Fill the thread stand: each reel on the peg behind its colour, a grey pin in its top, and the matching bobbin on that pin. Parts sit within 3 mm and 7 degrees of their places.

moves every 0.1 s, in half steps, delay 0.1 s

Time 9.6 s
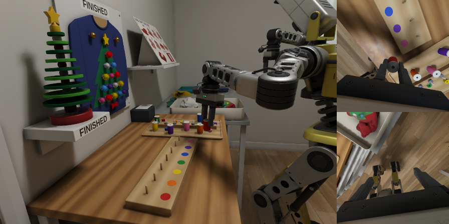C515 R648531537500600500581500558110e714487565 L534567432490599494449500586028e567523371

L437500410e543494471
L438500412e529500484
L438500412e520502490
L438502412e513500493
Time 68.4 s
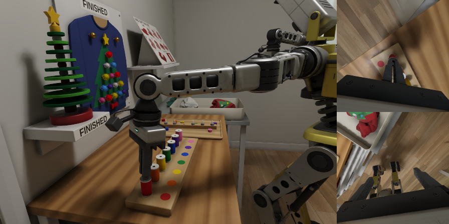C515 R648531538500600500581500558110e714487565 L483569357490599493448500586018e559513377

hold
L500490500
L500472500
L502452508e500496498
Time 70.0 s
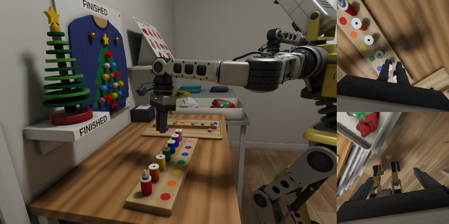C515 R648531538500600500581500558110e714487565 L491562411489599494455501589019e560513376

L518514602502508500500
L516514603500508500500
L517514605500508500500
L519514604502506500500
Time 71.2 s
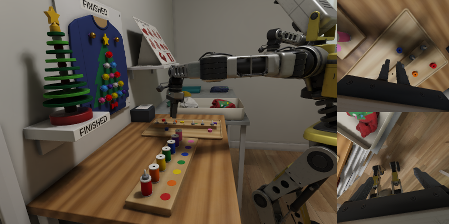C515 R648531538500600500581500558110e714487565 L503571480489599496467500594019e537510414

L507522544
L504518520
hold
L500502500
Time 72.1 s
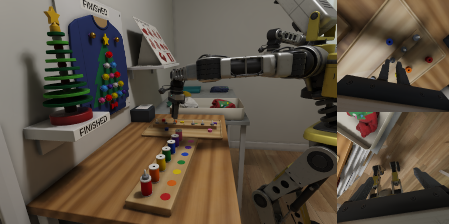C515 R648531538500600500581500558110e714487565 L504576489489599496467500595019e536512425

L500522500
L500514500
hold
hold
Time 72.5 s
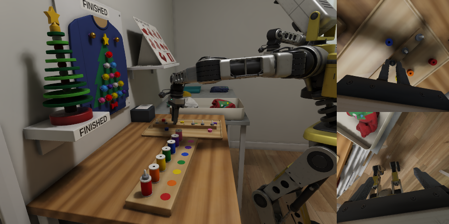C515 R648531538500600500581500558110e714487565 L504580489489599496467500595019e536513425

L500500500500500500481
hold
hold
hold
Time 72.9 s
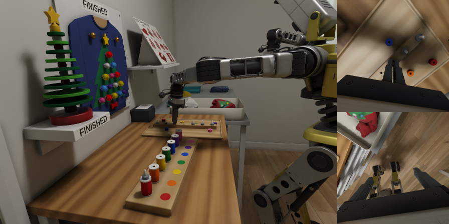C515 R648531538500600500581500558110e714487565 L504580489489599496467500595005e536513425

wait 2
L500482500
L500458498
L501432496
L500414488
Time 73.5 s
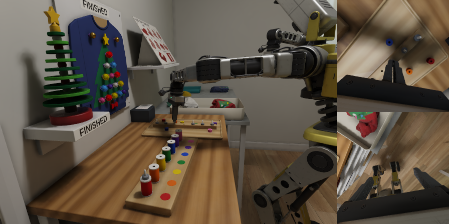C515 R648531538500600500581500558110e714487565 L504576489489599496467500595005e536512424

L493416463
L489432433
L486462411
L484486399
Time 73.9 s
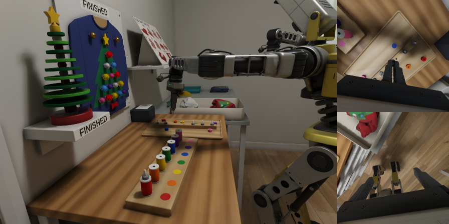C515 R648531538500600500581500558110e714487565 L503558481488599496467500595006e537507416

L483498393
L483504393
L483506395500500500500
L483506395
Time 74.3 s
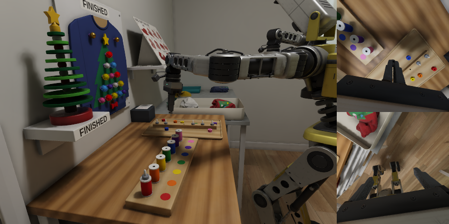C515 R648531538500600500581500558110e714487565 L499557457489599496467500595005e543509398

L483504393
L483504393e542512445
L485506393e541516451
L485506395e537516460
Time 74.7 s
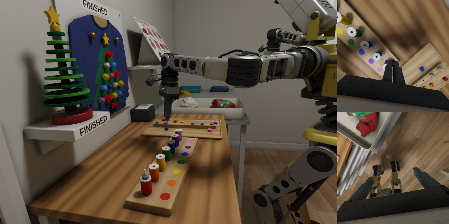C515 R648531538500600500581500558110e714488565 L496558434488599496468500595005e552511384

L483504395
L483504393
L483504393
L483504395
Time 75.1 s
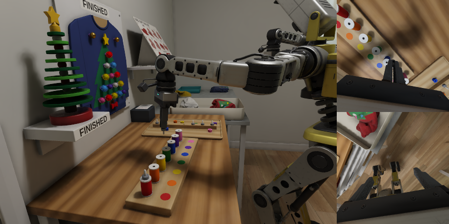C515 R648531538500600500581500558110e714487565 L493559410489599496468500595005e560514375

L483506395e521506484
L483504395e514506489
L484506399e507504495
L486510409
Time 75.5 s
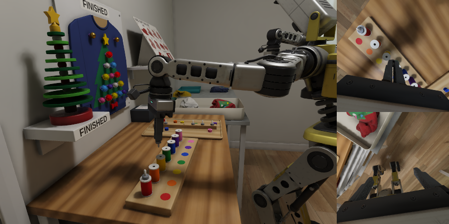C515 R648531538500600500581500558110e714487565 L489560386489599496467500595005e565515372

L489516435
L493518463
L497512484
hold
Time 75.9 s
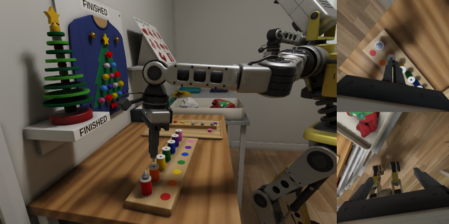C515 R648531537500600500581500558110e714487565 L487563371489599496467500595005e565515372

hold
hold
L500504500
L500508500
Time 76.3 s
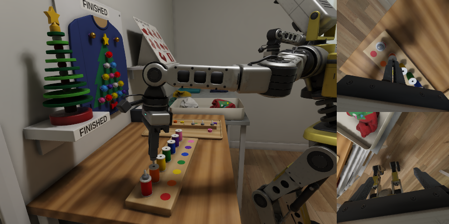C515 R648531538500600500581500558110e714487565 L487564370489599496467500595005e565515372

L500514500
L500520500
L500522500
L500518500
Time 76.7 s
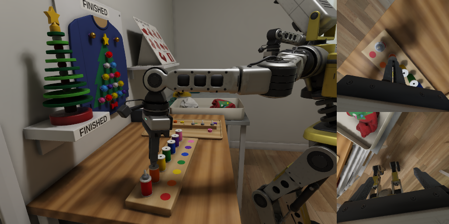C515 R648531538500600500581500558110e714487565 L487567370489599496467500595005e565515372

L500510500
hold
hold
L500500500500500500514
hold
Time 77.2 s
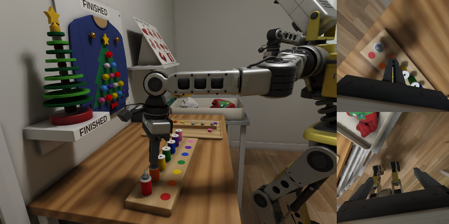C515 R648531538500600500581500558110e714487565 L487569370489599496467500595005e565516372

hold
hold
L500492500
L500474500
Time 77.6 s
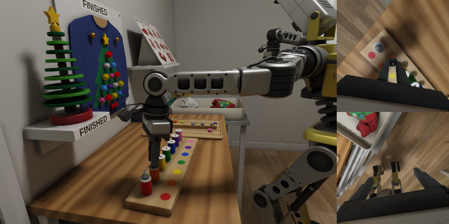C515 R648531538500600500581500558110e714487565 L487569370488599496467500595019e565516372

L502452508e498496500
L506434521e500496500
L517444544e502500498
L526478572
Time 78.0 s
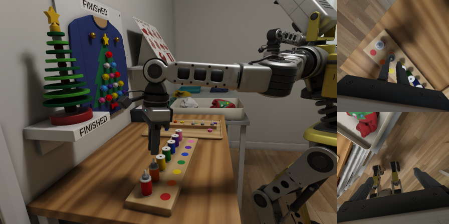C515 R648531538500600500581500558110e714488565 L488559373488599496467500595019e565515371

L532504591500502500500
L537514597500504498500
L538516599502504500500
L538518599502506500500e496508503
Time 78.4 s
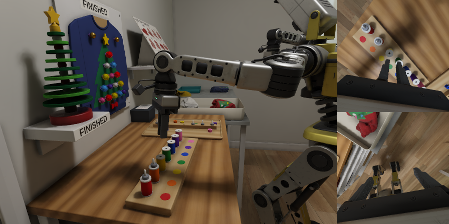C515 R648531537500600500581500558110e714487566 L494557391488599496469501595019e568515370

L538516599500506498500
L536514599500506498500
L536516599502508500500
L536516599502508500500
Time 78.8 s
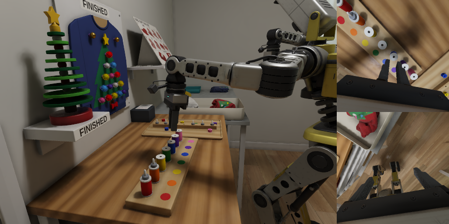C515 R648531538500600500581500558110e714487565 L502561413488599496473501596019e565515372

L535516597502508500500
L535516597502508500500
L535514597500508500500
L535514597500508500500
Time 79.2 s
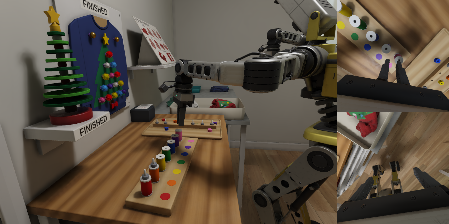C515 R648531538500600500581500558110e714487565 L510564435488599497479500598019e558513378

L535516597500508500500
L535516597502506500500
L535514597502506500500
L536514599500506500500
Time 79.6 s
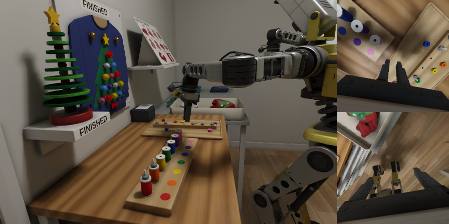C515 R648531538500600500581500558110e714487565 L518568457488599498484500599019e548511390

Re502500500 L535514595500504500500e461488581
L532516590
L524516569
L516524540
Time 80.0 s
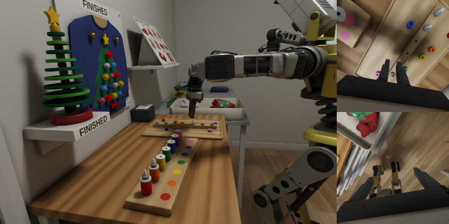C515 R648531538500600500581500558110e714487565 L525571478488599498487500599019e539509408

L507518517502502500500
L501508506
hold
L500500500
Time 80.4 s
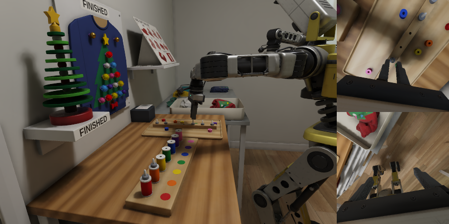C515 R648531537500600500581500558110e714487565 L527575484488599499488500599019e538509413

hold
L500506500
L500516498
L500522498
L500522500
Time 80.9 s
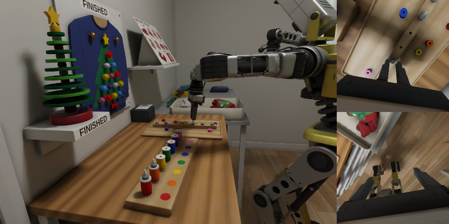C515 R648531538500600500581500558110e714487565 L527576484488599499488500599019e538510413

L500518500
hold
hold
L500500500500500500481
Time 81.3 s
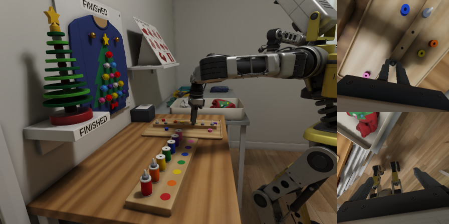C515 R648531538500600500581500558110e714487565 L527580484488599499488500599019e537511414

hold
hold
hold
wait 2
L500482500
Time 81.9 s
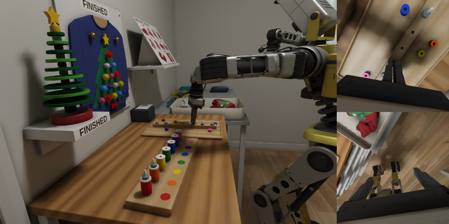C515 R648531538500600500581500558110e714487565 L527580484488599499488500599004e537511414

L500460500
L499436496
L498422488
L483436456
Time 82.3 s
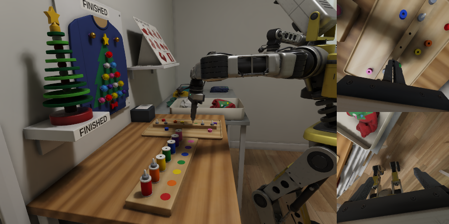C515 R648531538500600500581500558110e714487565 L527572483488599499488500599004e538509412

L471462424
L465482407
L464494401
L462498401
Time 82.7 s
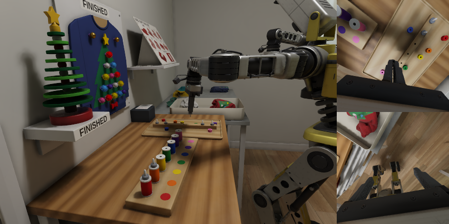C515 R648531537500600500581500558110e714487565 L522562469488599499488499599004e543509399

L462500401
L462500401
L463500403e545520450
L463498403e542520455
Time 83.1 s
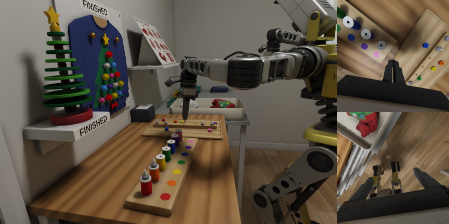C515 R648531538500600500581500558110e714487565 L514561447488599499488499599004e553512383

L465498403
L464500401
L462498401
L462498401e525508481
